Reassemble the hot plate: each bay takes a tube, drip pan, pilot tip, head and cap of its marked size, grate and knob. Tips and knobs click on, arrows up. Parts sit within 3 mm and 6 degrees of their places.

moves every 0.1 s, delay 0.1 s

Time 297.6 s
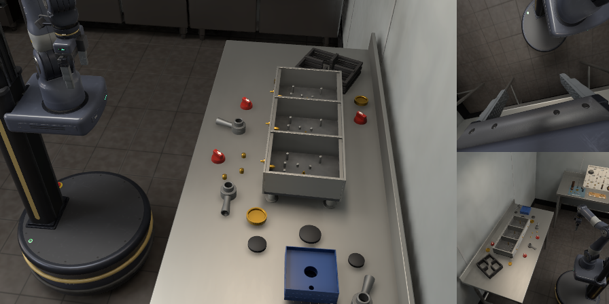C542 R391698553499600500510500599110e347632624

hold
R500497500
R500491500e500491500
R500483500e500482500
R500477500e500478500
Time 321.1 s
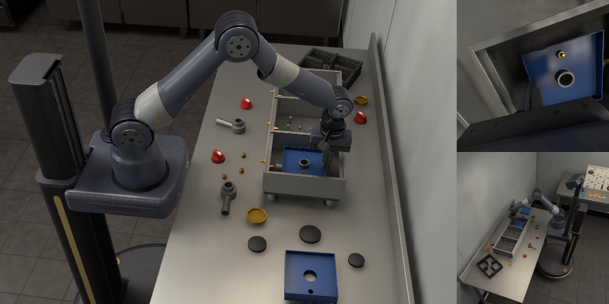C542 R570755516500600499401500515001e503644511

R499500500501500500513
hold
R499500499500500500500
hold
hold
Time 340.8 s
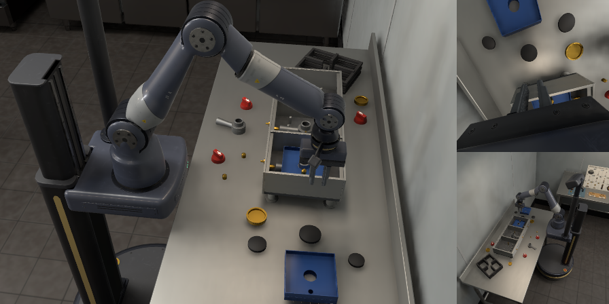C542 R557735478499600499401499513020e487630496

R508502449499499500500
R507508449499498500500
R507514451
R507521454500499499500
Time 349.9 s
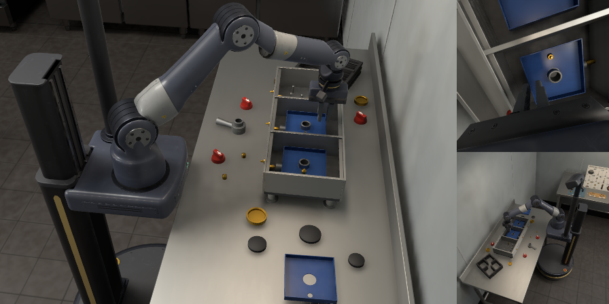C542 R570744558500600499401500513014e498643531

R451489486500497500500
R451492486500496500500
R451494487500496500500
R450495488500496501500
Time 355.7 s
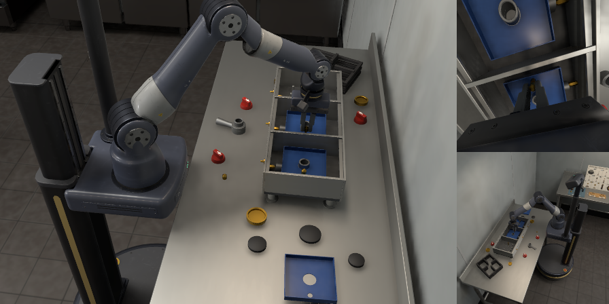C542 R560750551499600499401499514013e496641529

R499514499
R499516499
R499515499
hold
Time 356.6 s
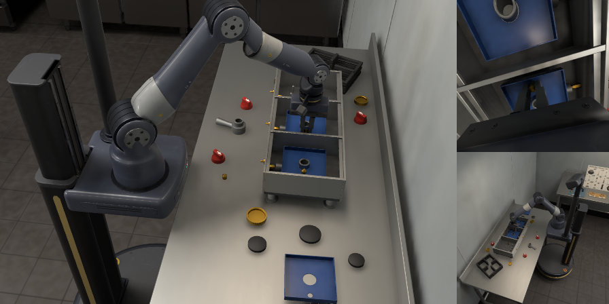C542 R559753551500600499401500514013e497642529

hold
hold
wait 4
R499498499500500500510
hold
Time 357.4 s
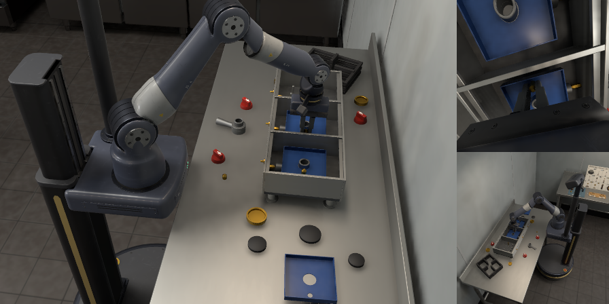C542 R559753551499600499401499514013e497641529

hold
R499499499
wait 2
R498486499
R497474498
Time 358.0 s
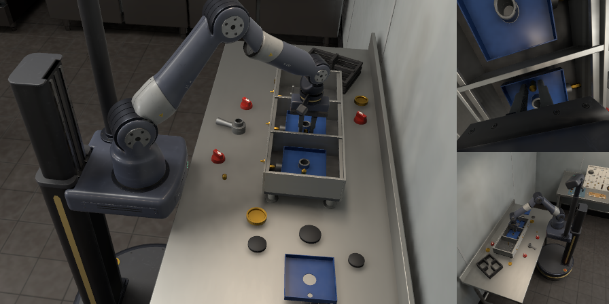C542 R559752551499600499401499514023e496640529

R489469496
R481472494
R478479493
R480487493
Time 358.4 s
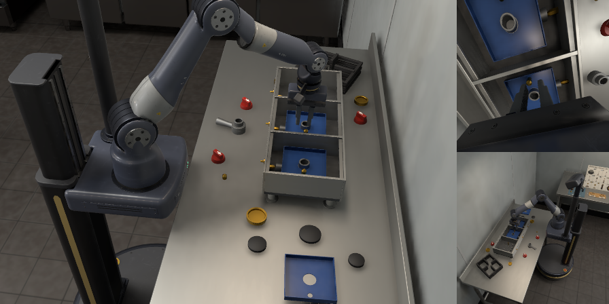C542 R554739550499600499401500514023e487632525

R487494495
hold
hold
hold
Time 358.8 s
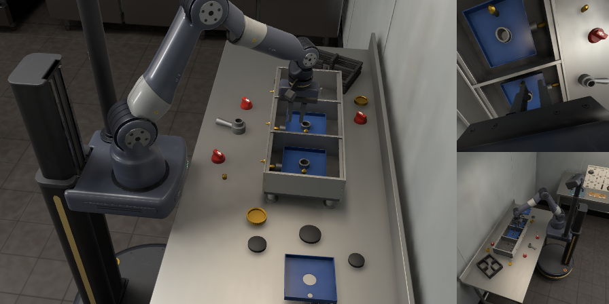C542 R550737548499600499401499514023e485630525

hold
hold
B500504499
B500517497
B501533495
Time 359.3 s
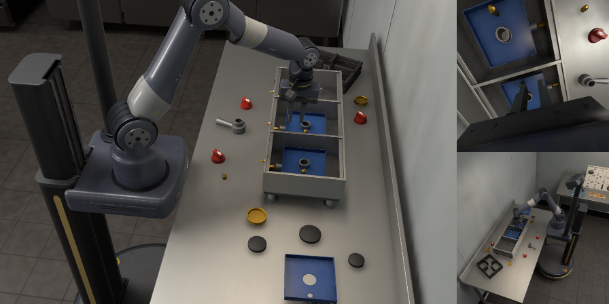C542 R550737549499600499401499514023e485630527

B502544494
B502547493
B502542494
B501528496
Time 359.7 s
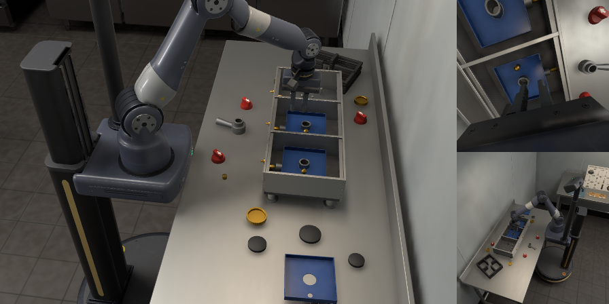C542 R554737566499600499401499516023e489630545

B500512498
hold
hold
hold
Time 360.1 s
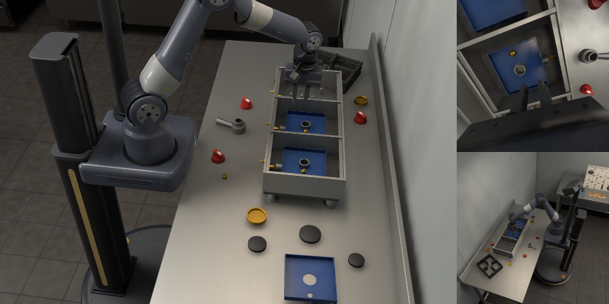C542 R555737570499600499401499517023e489630548

hold
hold
hold
hold
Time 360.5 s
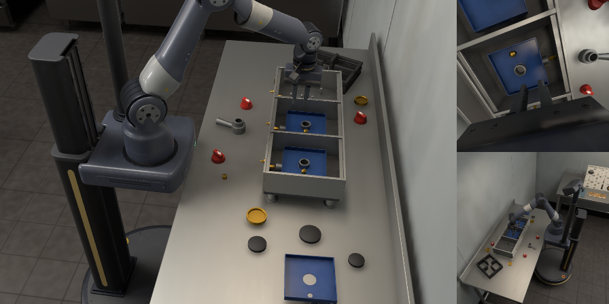C542 R555737570499600499401499517023e490630548

R487499502500506500527
R473498506500513500500
R466497508500516499500
R465498507500517499500
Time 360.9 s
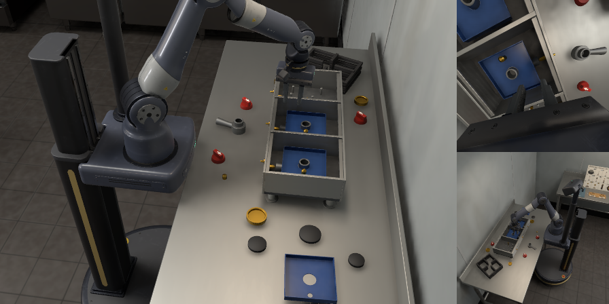C542 R548737572499600499404500529037e486628548

R465500507501518500500
R464502508501518500500
R465504508500517500500
R465507508500517500500
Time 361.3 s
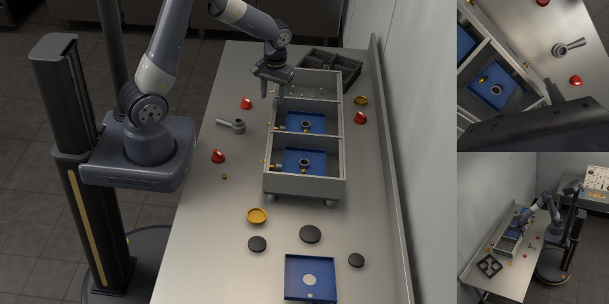C542 R530738576500600499418501557050e474622548

R464512508500518500500
R464517508500518500500
R466524507501517500500
R467531507501516500500
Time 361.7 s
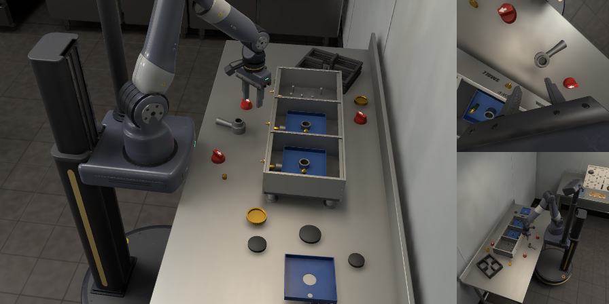C542 R515746580501600500436501577050e470621551

R476533505500512501500
R485531503500508501500
R494518501
R498505499
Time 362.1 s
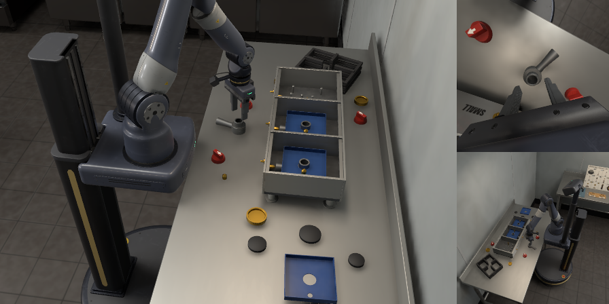C542 R508758582500600499446501584050e475625558

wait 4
R500500499
hold
R500500500
hold
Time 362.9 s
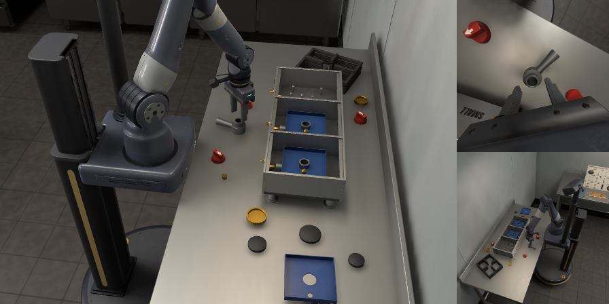C542 R508758582500600500446500584050e475625558

hold
hold
R500507498
R500515498
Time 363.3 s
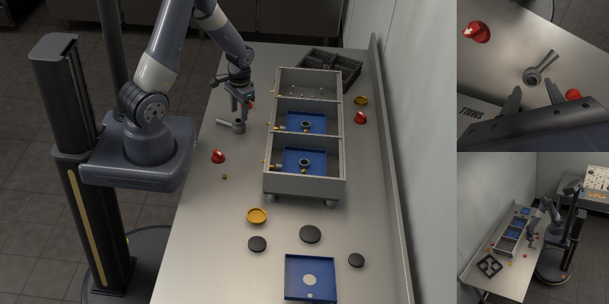C542 R508760582500600500446500584050e476626558

R500518498
R499517498
R499510498
hold
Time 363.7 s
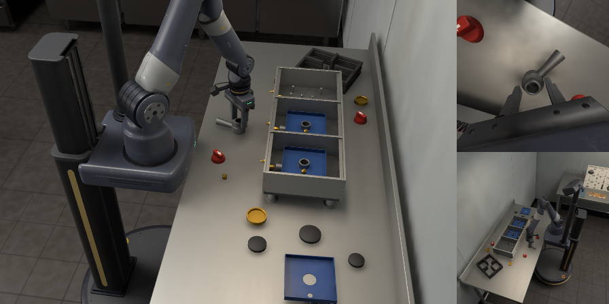C542 R508766582500600500446500584050e481630562

hold
R500499499500500499460
R500499500500500499460
R499499500500499500460
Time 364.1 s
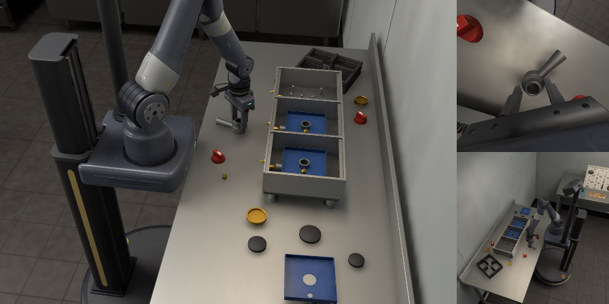C542 R508766582501600500446501584044e481630562

R499499499500499500461
hold
hold
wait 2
R502480500
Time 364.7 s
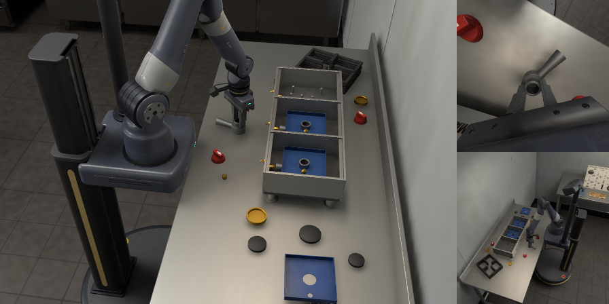C542 R508766582501600500445501584031e481630562

R505460502
R511449504501498500500
R517450506500497500500
R522450509500497500500
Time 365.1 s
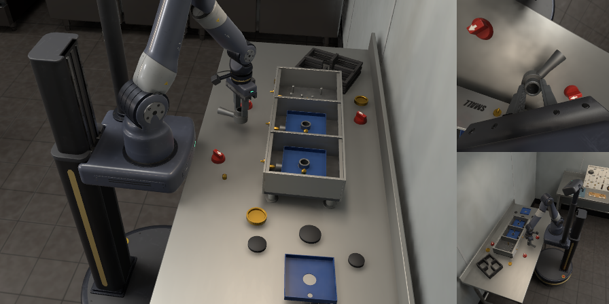C542 R512749583501600500444500583031e470622553

R524453510500496500500
R529457511500495500500
R535462514500495500500
R541473517500494500500
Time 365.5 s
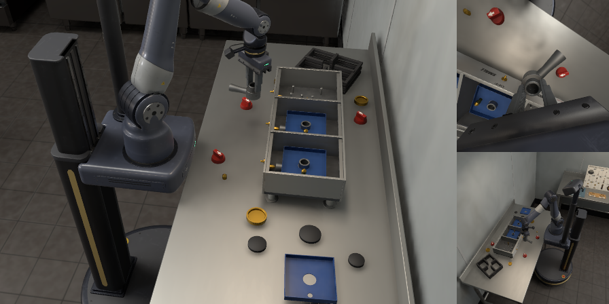C542 R522732587501600499439501579031e467620550

R546484519500492500500
R548496520500492500500
R548505520501492499500
R546515519501493499500
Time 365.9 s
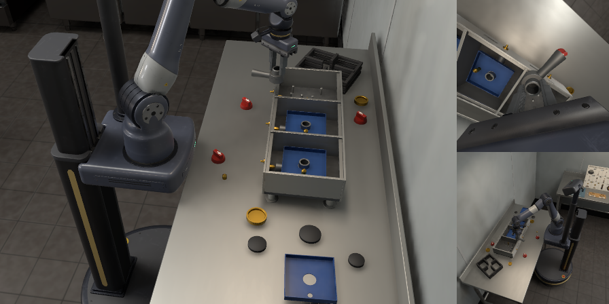C542 R542724596500600499431501572031e478626556

R544524518500493499500
R539532516500494499500
R533536514501495499500
R523538509501496499500
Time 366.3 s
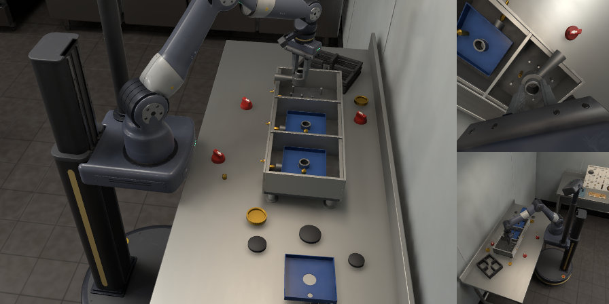C542 R563736605500600499423501564031e498644566

R512534505
R504520501500499500500
hold
hold
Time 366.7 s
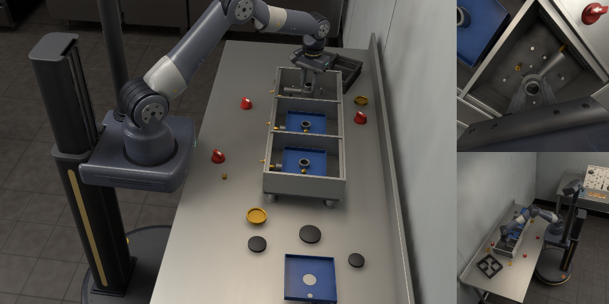C542 R568749607500600499421501562031e503651569

hold
hold
hold
R498498500
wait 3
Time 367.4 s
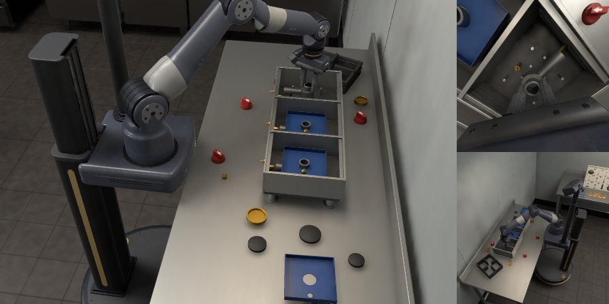C542 R568748607501600499421501562031e503651569

R498506500500501500500
R498513500
R499516500
R499513499
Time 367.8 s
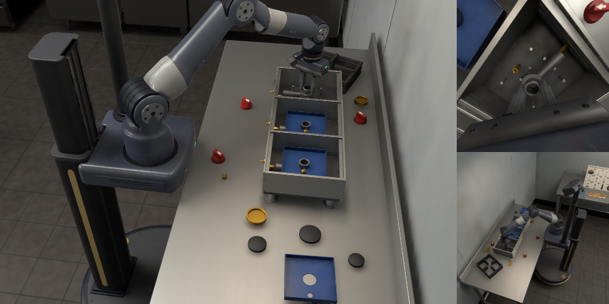C542 R568753607500600499422501562031e503652569

R499507499
hold
hold
R499500499499500499510
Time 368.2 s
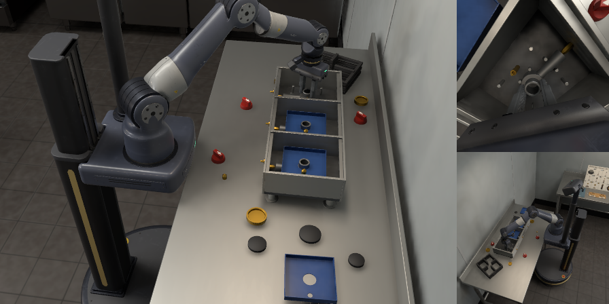C542 R568755607500600499422501562031e504654570

hold
R499500499500500500500
hold
hold
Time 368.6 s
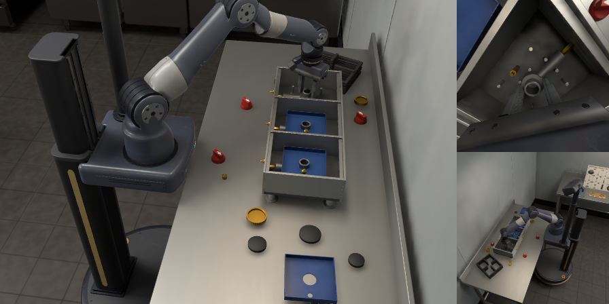C542 R568756607501600498422501562041e504654570

hold
R498480501
R496462505500499500500
R490461519500496500500
R484470534500494500515
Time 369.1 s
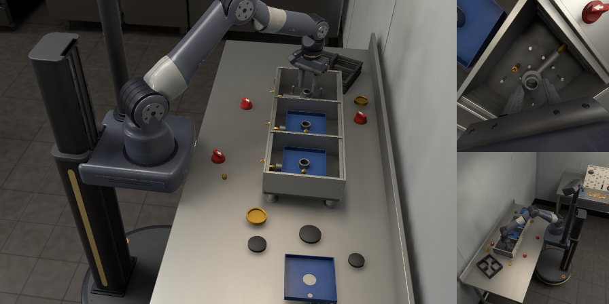C542 R567745609501600499421502561041e501650570

R480481543500492500500
R478488546501491500500
R477494547501491500500
R478499546500492500500
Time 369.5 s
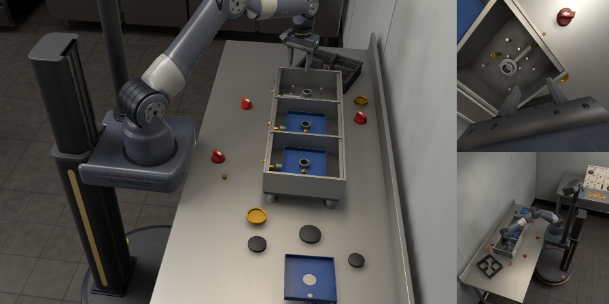C542 R559738629501600499414501551056e496652580

R480512543500493500500
R483526537501493500500
R487539526501495500500
R493546515501497500500
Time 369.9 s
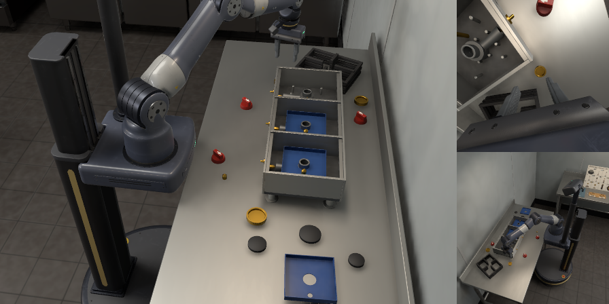C542 R551746647501600499409501541056e494662590

R497543506
R498537501
R499520499
hold
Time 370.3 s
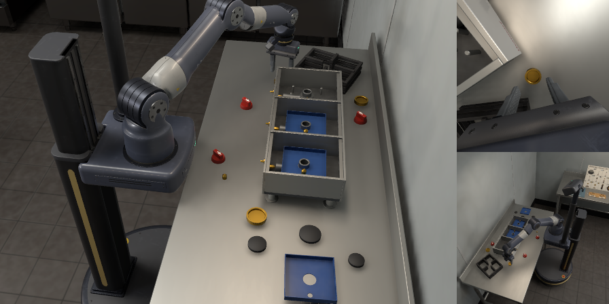C542 R550762650501600500408501540056e496669593

hold
hold
hold
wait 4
R498507497
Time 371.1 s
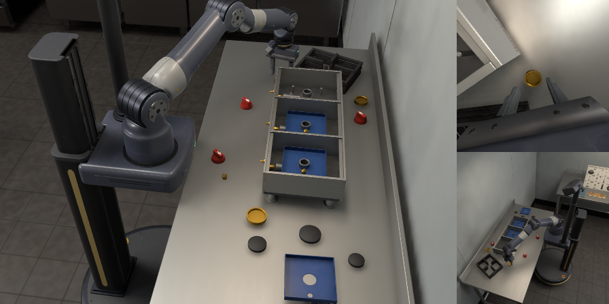C542 R549764650501600500408501540056e496670593

R496515495
R497517496
R498515498
R499509499
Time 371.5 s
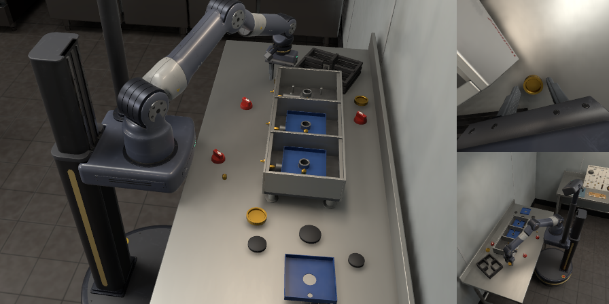C542 R549771649501600500408501540056e497672594

hold
hold
R499498499500500500460
R499499499500500500460
R499499499500500500460
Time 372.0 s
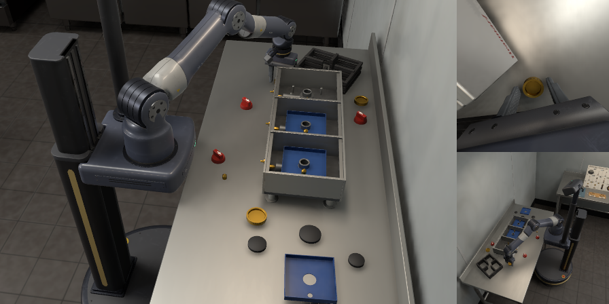C542 R548772649501600500408501540053e497673594

R499499499500500500460
R500499499500500500490
R500499499500500500490
R499499499500500500490
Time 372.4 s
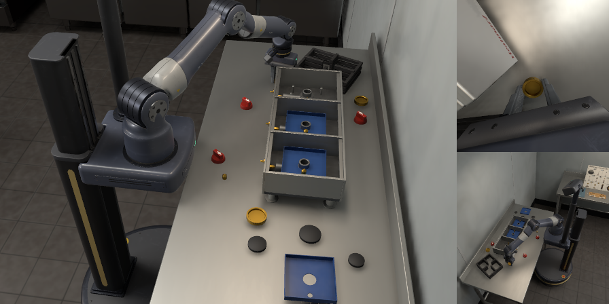C542 R549772649501600499408501539039e497673594

hold
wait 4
R500480499
R500460499
R499449499
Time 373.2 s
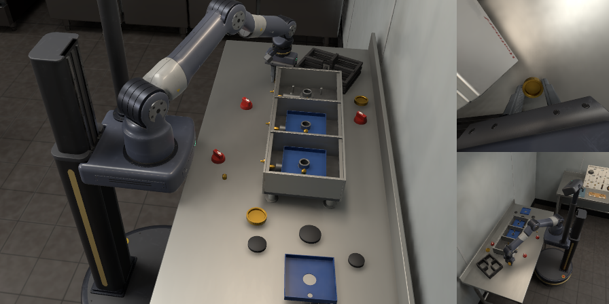C542 R549766649501600500408501539039e496668592

R499449497
R501447491500502500500
R502451482500505500500
R503461470500508500500
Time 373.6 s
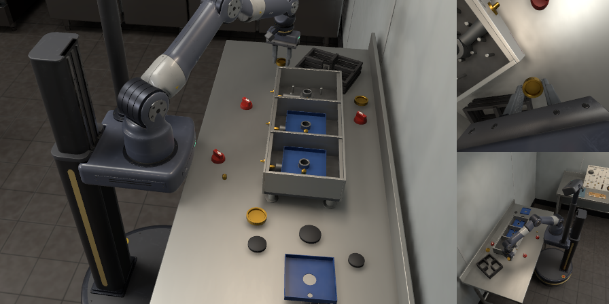C542 R549744646501600500409501542039e493656587

R505470459500510500500
R507483452500512501500
R507493450500513501500
R507498448499514500500
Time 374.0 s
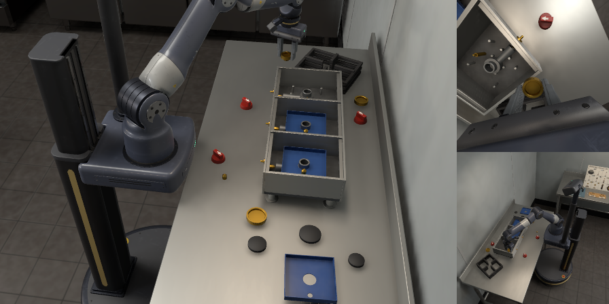C542 R551734631501600500416500554039e491646577

R507498446499514500500
R507499447500513500500
R507501448500513500500
R507502448499514500500
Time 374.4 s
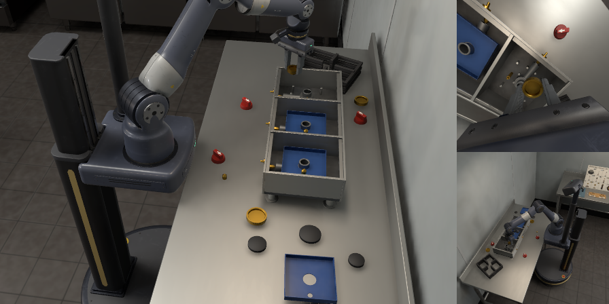C542 R555733608500600500429500570039e491638565

R507504448499514500500
R507506447500514500500
R506508449500513500500
R507510450499513499500
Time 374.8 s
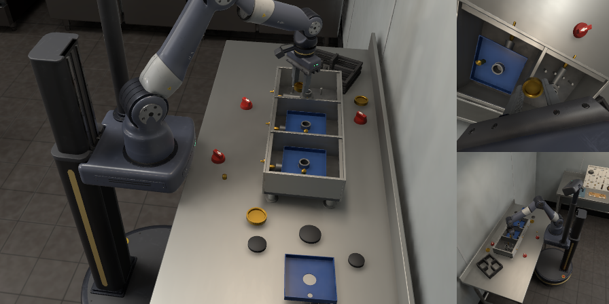C542 R558736582500600500448500585039e492633552

R507514452499512499500
R504521464500509500500
R502526477500506500500
R501517490
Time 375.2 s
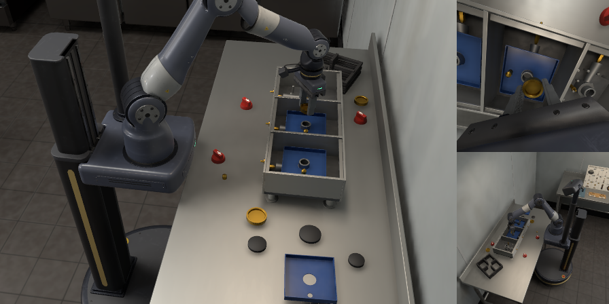C542 R561744564500600499462500592039e496635546

hold
hold
hold
R499504499
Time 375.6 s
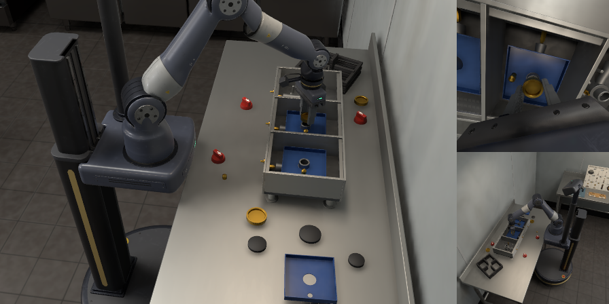C542 R561747563500600499463501593039e497635546

R499509500
R499510500
R499509499
R499506499
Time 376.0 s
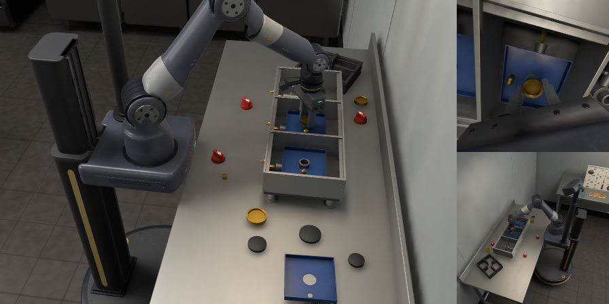C542 R561752563500600499463501593039e499637547

hold
hold
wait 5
R499499499500500500510
hold
